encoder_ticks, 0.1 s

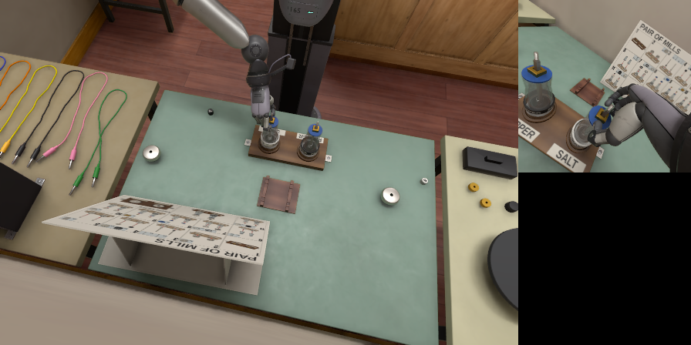R joints 121 43 46 131 46 44 -64, 448 -23 153, 0 34 -94, 100 0 0, 20, tips 13 17 91, 14 61 91, 5 37 61, -8 33 54. Torso joints 808. Base. Camera 938 32 897, -40 -7 -91, -21 98 2
3430,2541,2576,3533,2567,2550,1319,20,13,17,91,14,61,91,5,37,61,-8,33,54,808,0,0,2048

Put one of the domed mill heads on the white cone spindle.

3430,2542,2576,3533,2567,2550,1319,20,13,17,91,14,62,91,5,37,62,-8,33,55,808,0,0,2048
